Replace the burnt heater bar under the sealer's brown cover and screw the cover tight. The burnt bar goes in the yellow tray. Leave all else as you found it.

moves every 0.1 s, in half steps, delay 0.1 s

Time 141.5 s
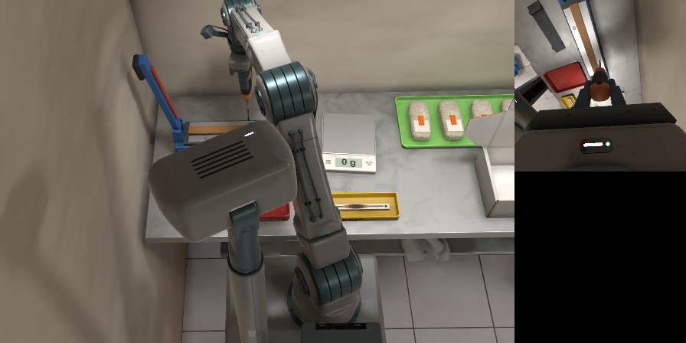C557 R483802515502600500509500600031e507715434

R499500502500378500500
R502498501500378500500
R502500501500376500500
R500500500501376498500
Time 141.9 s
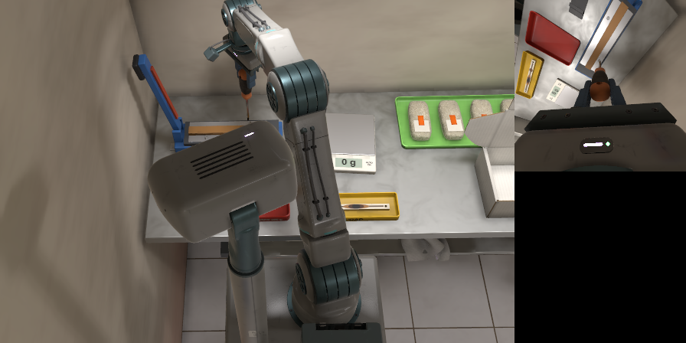C557 R483801515501600501429500571031e512714435

R497500501501376498500
R498498499500376500500
R500500500500376500500
R500500500500378500500e533506514
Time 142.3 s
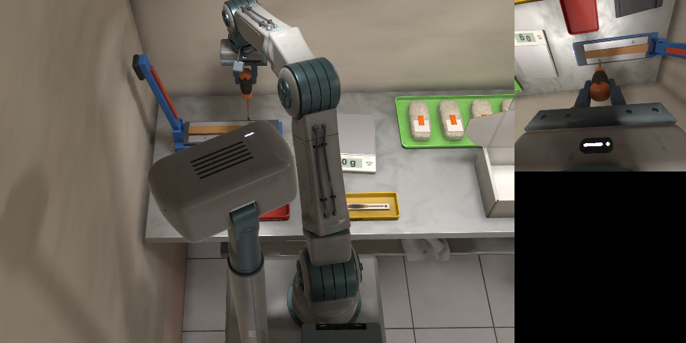C557 R482801515499600502400500490031e517715437

R500500500501378498500
R500500500501376498500
R499500497500376500500
R499500497498376499500
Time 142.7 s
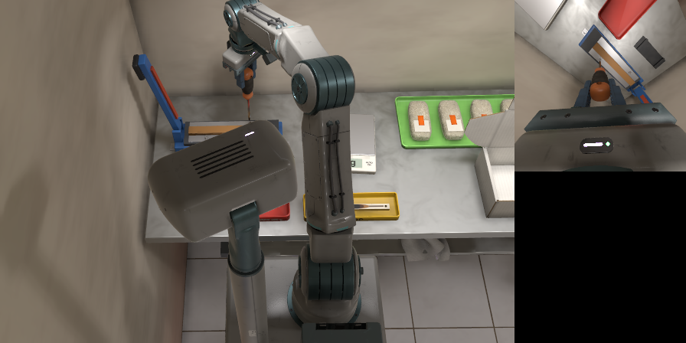C557 R482801515498600501444500417031e524716440

R501500498499376497500
R501500498500376500500
R501500498500378500500e533518518
R503500499500378500500
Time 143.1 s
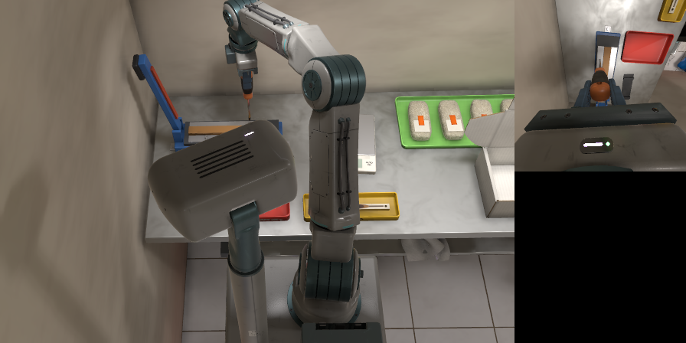C557 R482801514499600499529499404031e529719443

R503500499500384500500
R500500500500424500500
hold
hold
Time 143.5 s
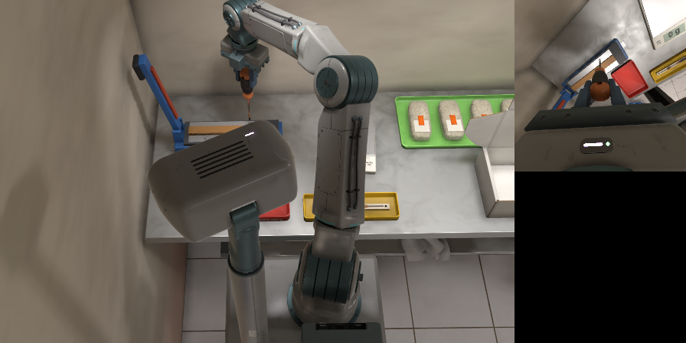C557 R483801514499600498586500450031e534722446

R500498500500500500500
hold
hold
R501506498
R501514498
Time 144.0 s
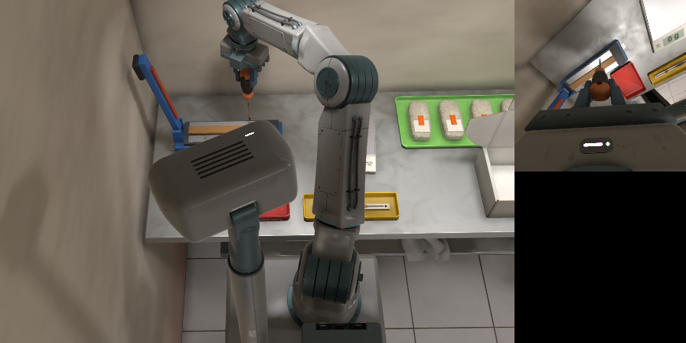C557 R483801514500600498587499452031e534722447

R500520500
R500522500500508500500
R498516499499548502500
R500510500499594502500
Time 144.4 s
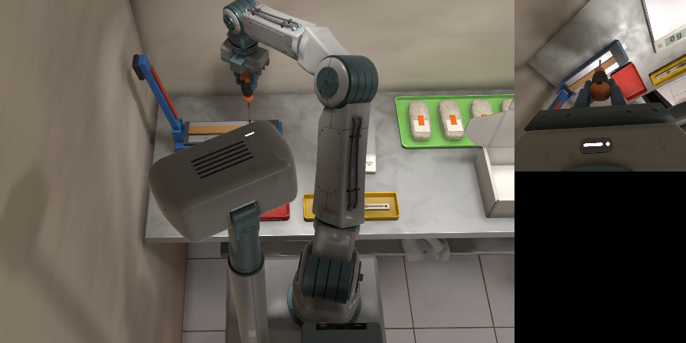C557 R482804514499600498587500450031e534723447

R497510501499618502500
R497510501499624502500
R497510501499626502500
R499510502499626502500
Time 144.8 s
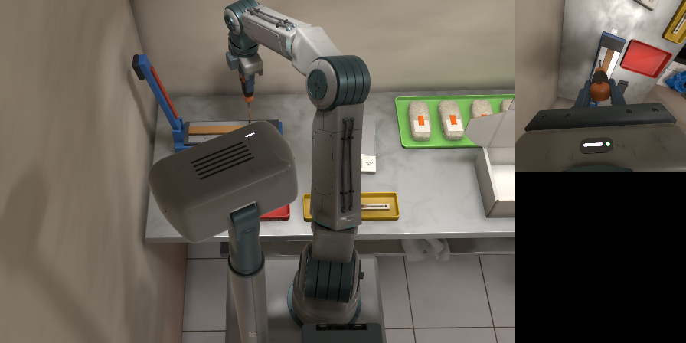C557 R483804514498600500530500405031e529719444

R499510502499624502500
R499510502499624502500
R499510502499626502500
R499510502499626502500
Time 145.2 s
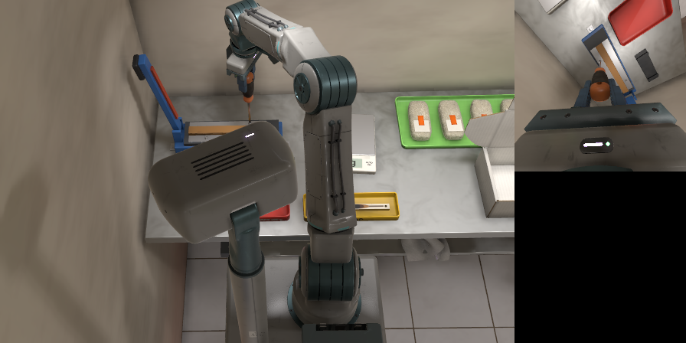C557 R483804515498600501446500416031e523717441

R499510502501626503500
R500510500501626503500
R500510500501626503500
R499510502501624503500
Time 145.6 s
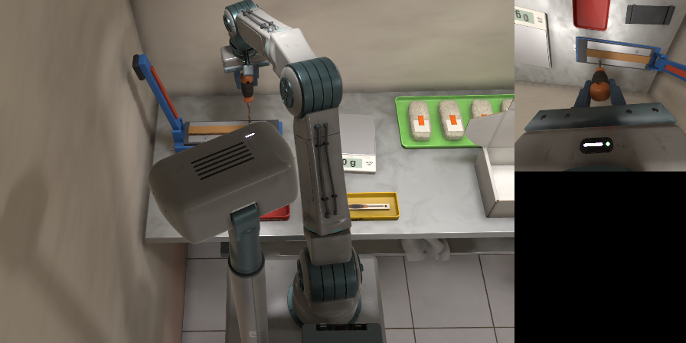C557 R483805515500600502401500489031e517715438

R499508502499624502500e478500496
R500508500499626502500
R498508499501626503500
R499508497501626503500
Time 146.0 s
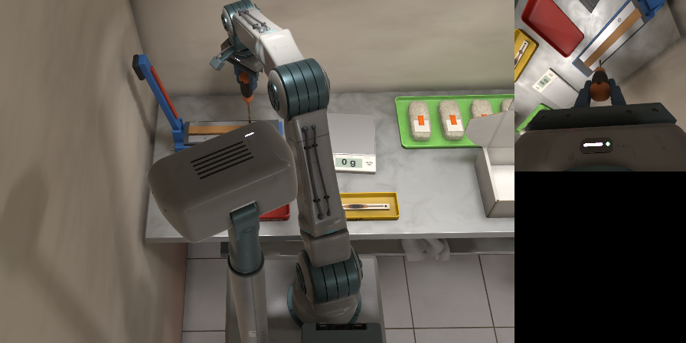C557 R483805515502600501428500570031e511715436

R498508499501624503500
R498508499499624502500
R496508498499626502500
R496506498499610502500
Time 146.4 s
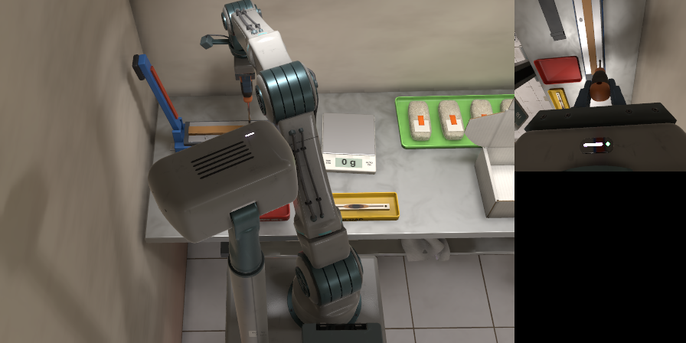C557 R483805514503600500508500600031e505715435

R498492499499532502500
R500480500499444502500
R502482501500396500500
R502498501500386500500
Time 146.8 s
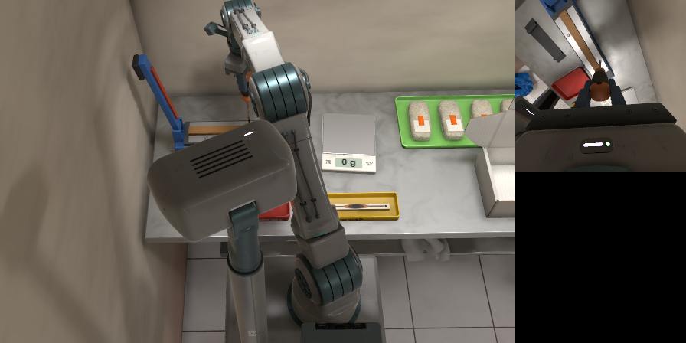C557 R483804514503600499541500591031e504715434

R499508502500386500500
R499504502500386500500
R502498501500386500500
R500498500500384500500
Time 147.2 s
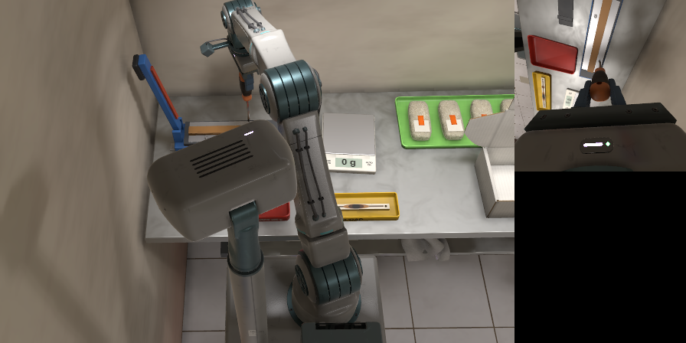C557 R483803515502600501454500589031e509715435

R499500502500384500500
R497500501501384498500e531502508
R498500499501386498500
R500500500500386500500
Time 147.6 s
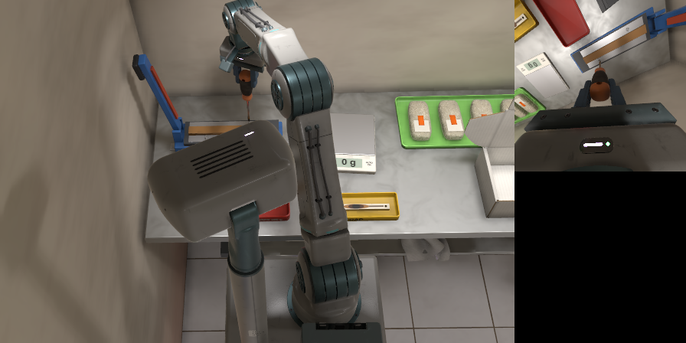C557 R483803515500600502407500536031e514715436

R500500500500384500500
R500500500500384500500
R499500497500386500500
R501500498501386498500
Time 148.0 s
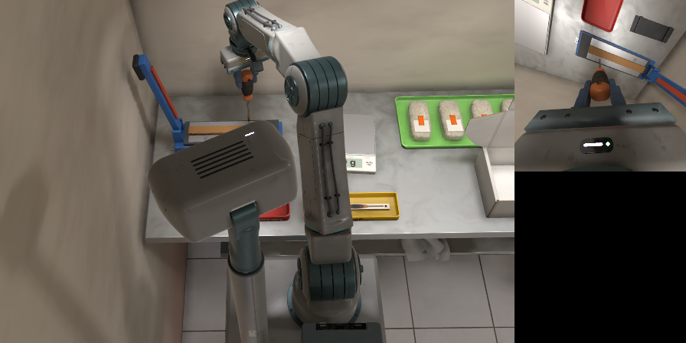C557 R482803515498600502415499447031e520715439

R501500498501384498500
R499500497498384499500
R500500500498386499500
R500500500500386500500
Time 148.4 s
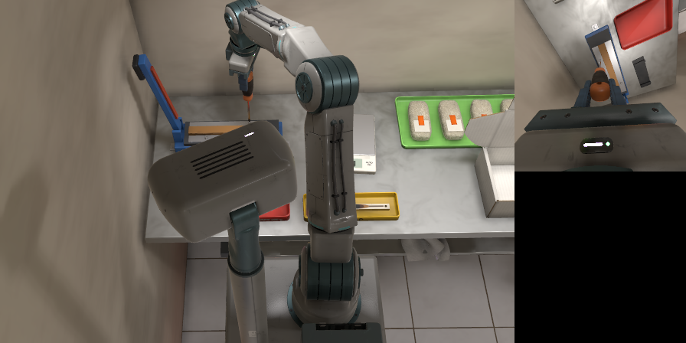C557 R482803514498600500481499402031e525717441

R501500498500384500500e532516517
R501500498500384500500
R503504499500384500500
R501508498500394500500
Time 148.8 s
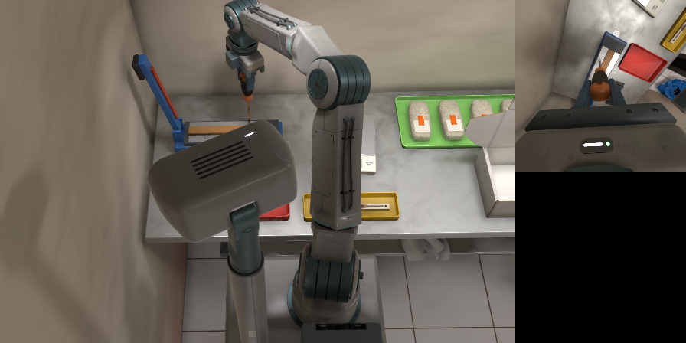C557 R482803514498600498551499414031e531721445

R501512498
R500514500500498500500
R498512499500558500500
R498512499500600500500
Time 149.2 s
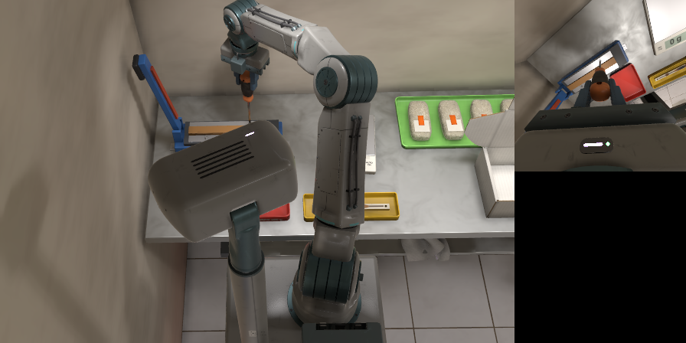C557 R483804514499600498589500454031e534722447

R499512502499620502500
R499512502499626502500
R499512502499628502500
R497510501499626502500
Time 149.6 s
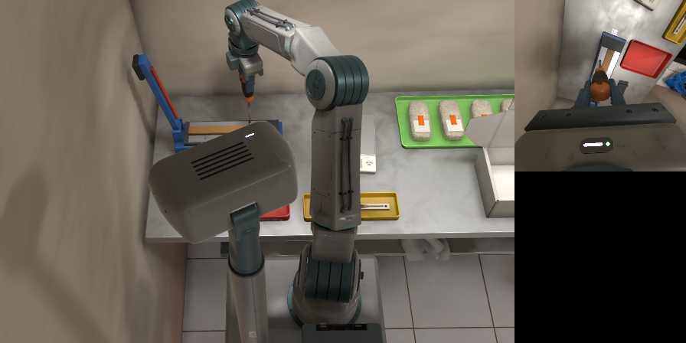C557 R483804514498600500530500405031e529719444

R497510501499626502500
R499510502499626502500
R499510502499626502500
R499510502499626502500
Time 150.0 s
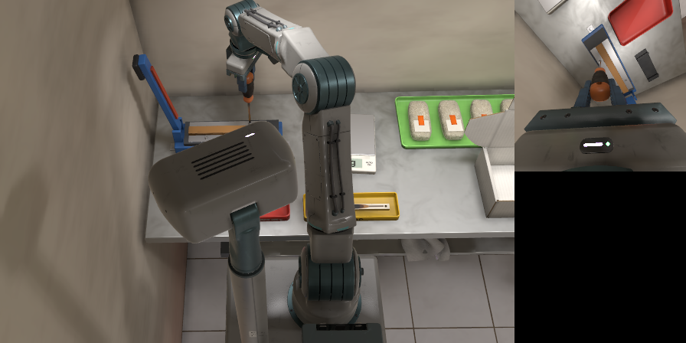C557 R483805515498600501446500416031e522716440

R499510502499628502500
R499510502501628503500
R500510500501626503500
R500510500501626503500
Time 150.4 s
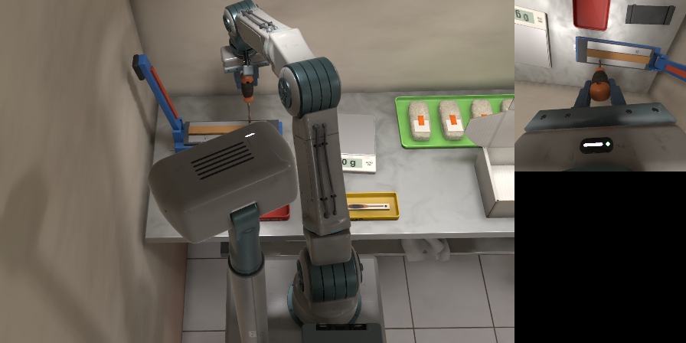C557 R483805515500600502401500489031e516715438

R499510502501626503500e478502496
R497510501499626502500
R498510499501628503500
R498510499501628503500
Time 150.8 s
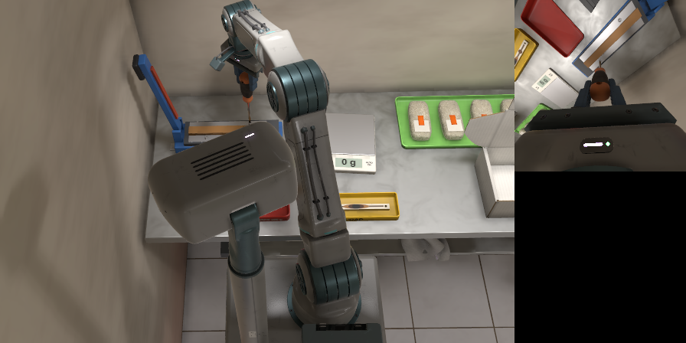C557 R483805515502600502428500569031e511715436

R498510499501626503500
R497510501498626504500
R498508499501626503500
R496508498501618503500
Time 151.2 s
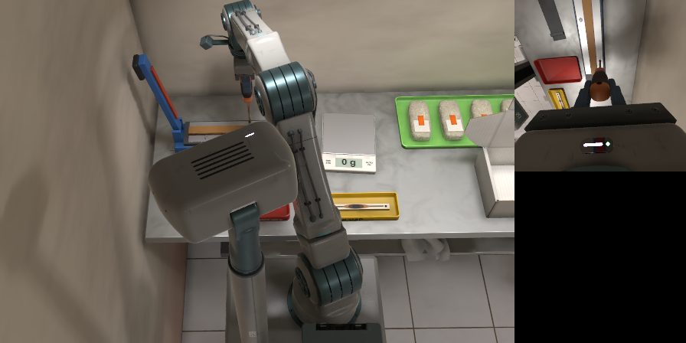C557 R483805514503600500508500600031e505716435

R496508498501578503500
R497508501499534502500
hold
hold
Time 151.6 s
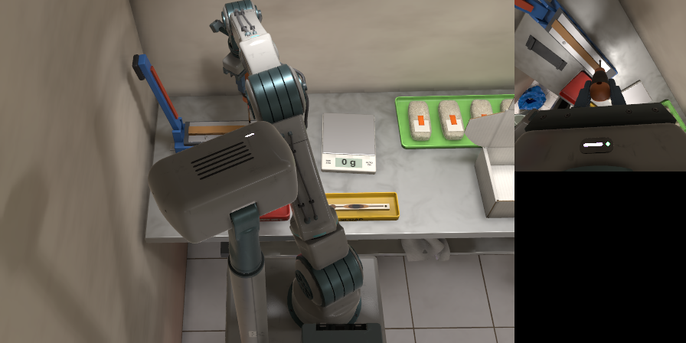C557 R483805514503600499560499580031e501716434

R497492501499456502500
R499480502499410502500
R499482502499386502500
R502496501502386501500
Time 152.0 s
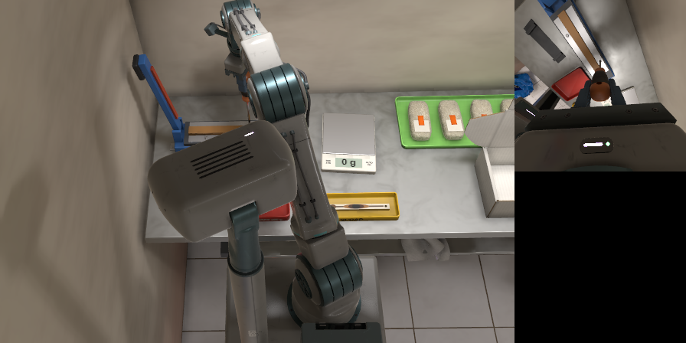C557 R483804515503600499533500594031e503716434

R500506500500386500500
R499504502500384500500
R500500500501384498500
R500498500501384498500
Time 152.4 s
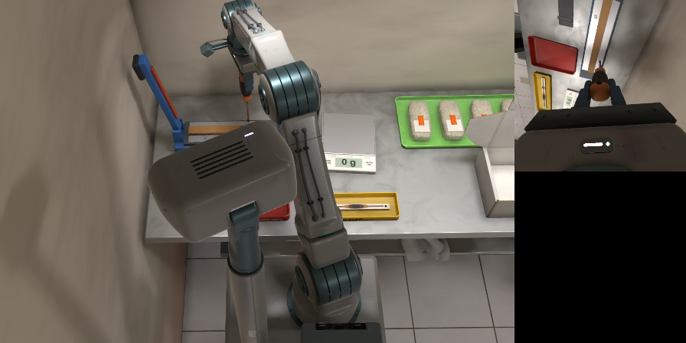C557 R483804515502600501454500589031e508715435

R499498502500386500500
R499500502500386500500
R500502500500386500500
R498500499501384498500
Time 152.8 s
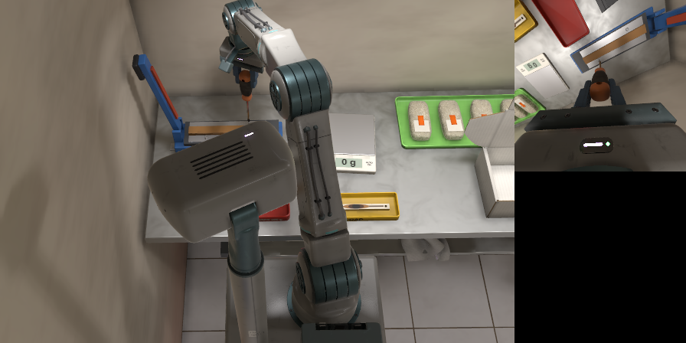C557 R483803515500600502404499526031e513715436

R500500500501384498500e533504514
R500500500500384500500
R501500498498386499500
R501500498500386500500
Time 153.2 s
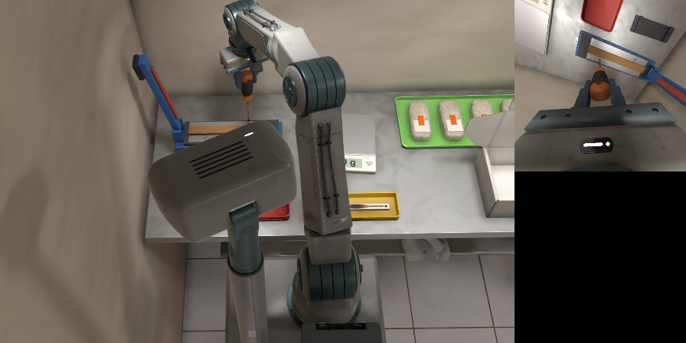C557 R482804515498600502415499447031e520715439

R499500497501384498500
R501500498501384498500
R500500500500384500500
R500500500500386500500
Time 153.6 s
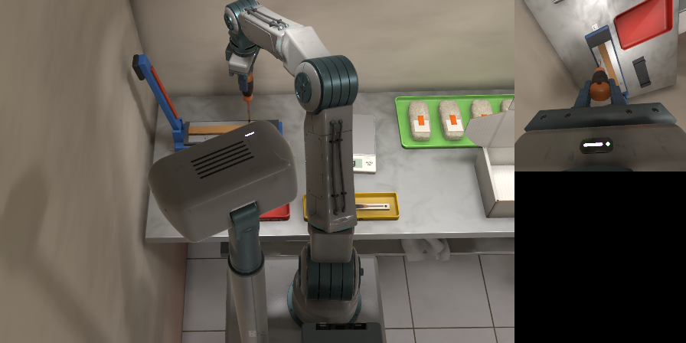C557 R482804514498600500481500402031e525717441

R501500498500386500500
R501500498500384500500
R501504498500384500500
R503508499500394500500
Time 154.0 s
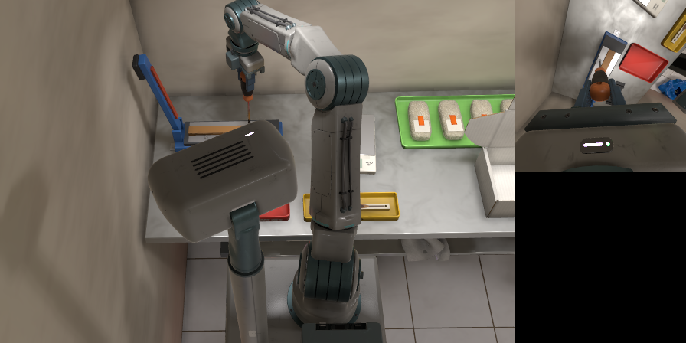C557 R482803514498600498559500420031e530720444

R501512498
R500516500500498500500
R498512499500558500500
R497512501500600500500e484492492
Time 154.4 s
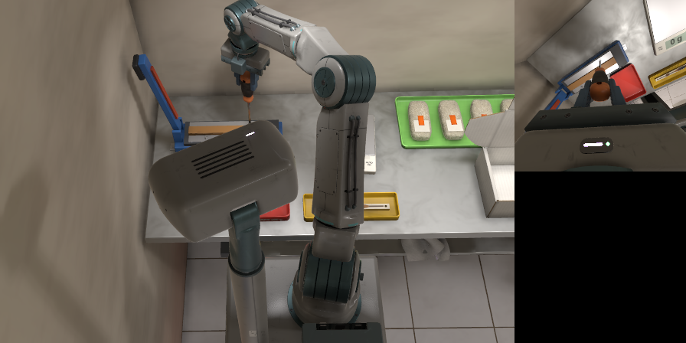C557 R483805514499600498589500454031e533722446

R497512501499620502500e478490490
R499512502499626502500
R499512502499626502500
R497512501499626502500
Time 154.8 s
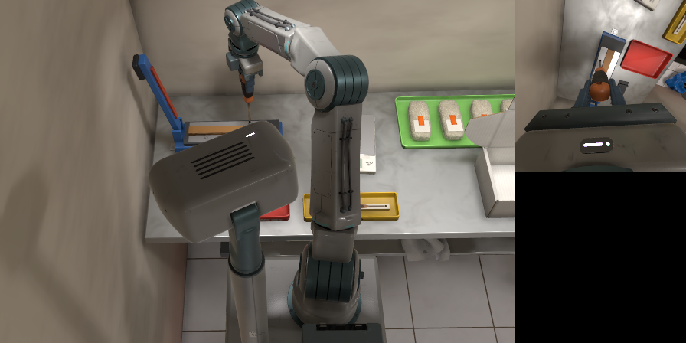C557 R483805514498600499541500409031e528719444

R497512501499626502500
R499510502499628502500
R499510502499628502500
R499510502499626502500
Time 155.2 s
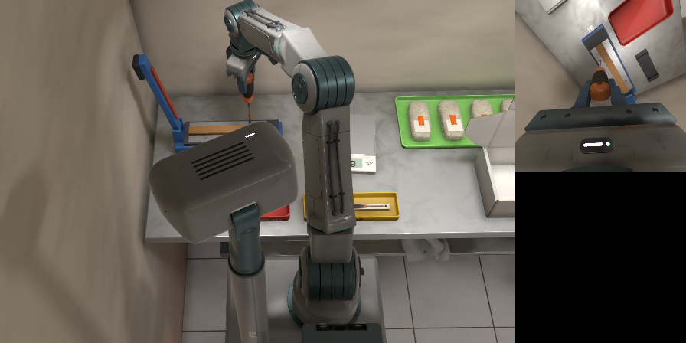C557 R483805515499600501446500416031e522717440

R499510502501626503500
R499510502501626503500
R499510502501626503500
R499510502501626503500
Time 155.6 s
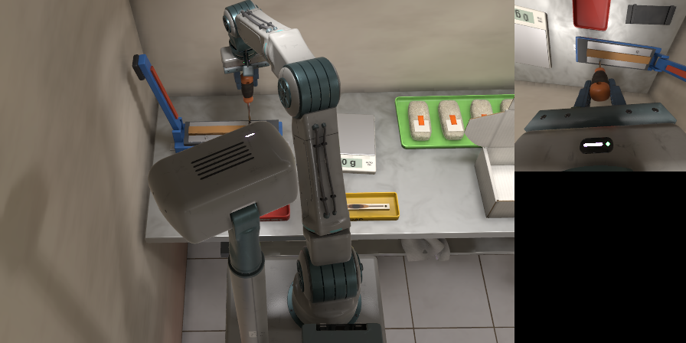C557 R483805515500600502401501489031e516715438

R500510500501628503500
R498510499501628503500
R498510499501626503500
R498510499501626503500
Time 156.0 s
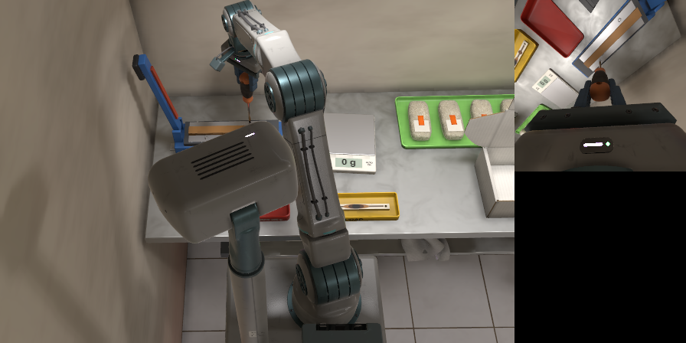C557 R483805515502600502428500570031e509715436

R498510499501626503500
R498510499501626503500
R497510501501626503500
R497508501499610502500
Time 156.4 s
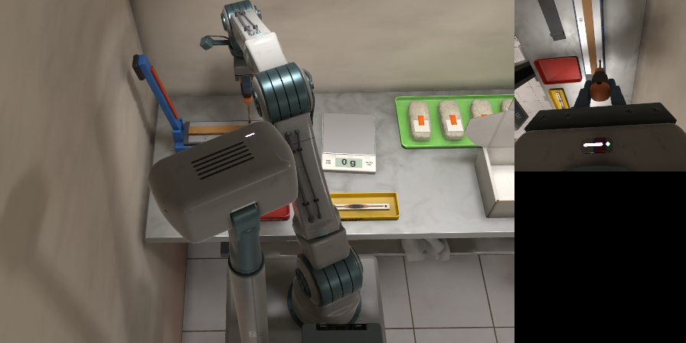C557 R483805514503600500508499600031e504716434

R497494501499530502500
R497480501501440503500
R500476500501390503500
R502486501502378501500
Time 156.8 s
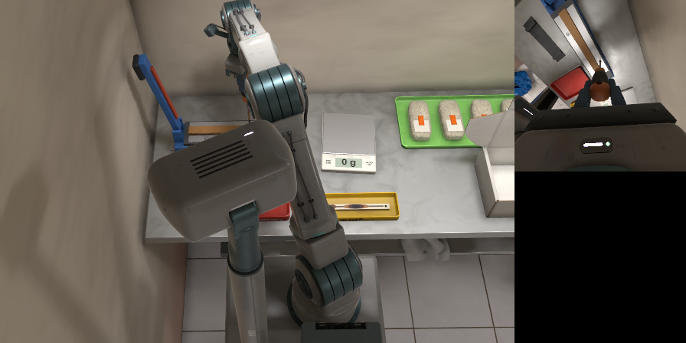C557 R483804514503600499531500595031e502716434

R501498503501376498500
R499500502501376498500
R500498500500378500500e533498509
R500498500500378500500
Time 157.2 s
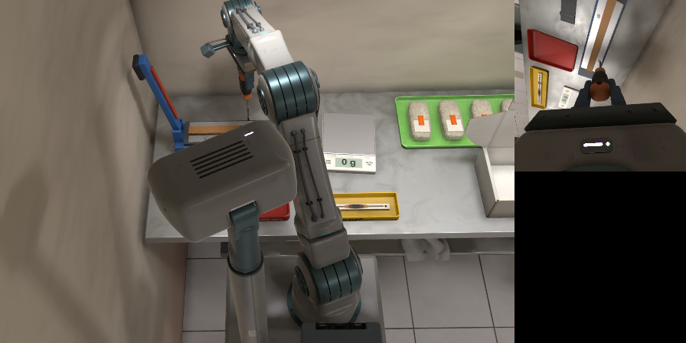C557 R483802515502600502446499584031e508714434

R501500503501376498500
R500500500501376498500
R498500499499376497500
R498500499498376499500
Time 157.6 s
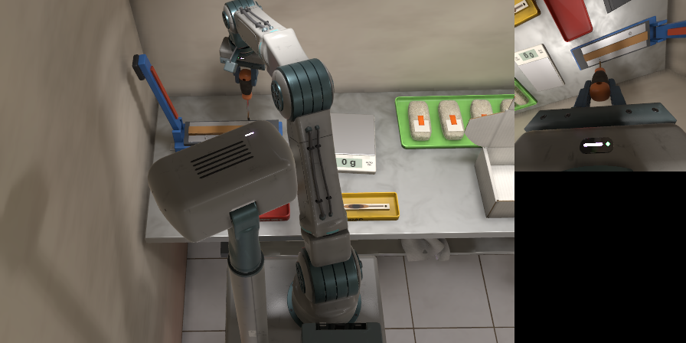C557 R483802515500600503401500513031e514714436

R498500499500376500500
R501500498500376500500
R501500498500378500500
R500502500500378500500
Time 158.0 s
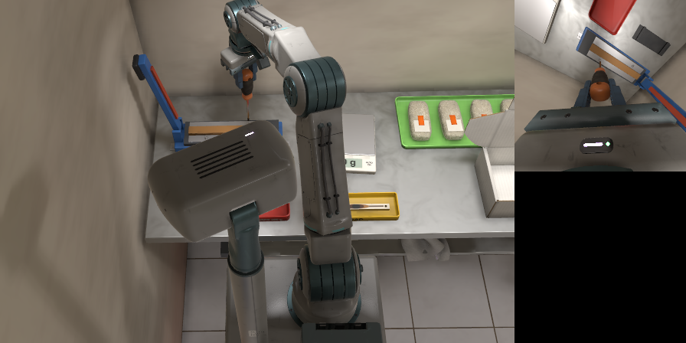C557 R482802515498600502420499440031e520715438

R500500500501376498500e533512518
R501500498501376498500
R501500498500376500500
R501500498500376500500
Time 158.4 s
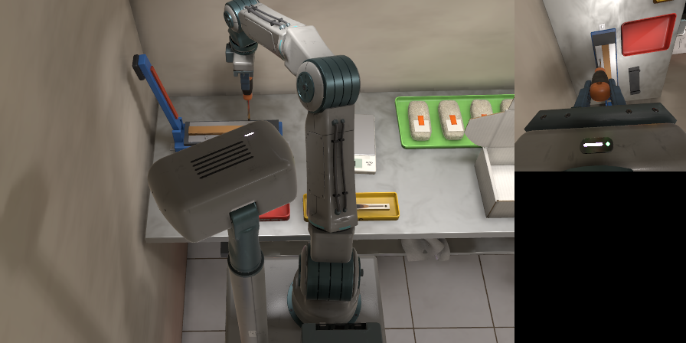C557 R482802514498600500507500400031e526718442

R501500498500376500500
R501500498500386500500
R501500498500426500500
R500500500500470500500
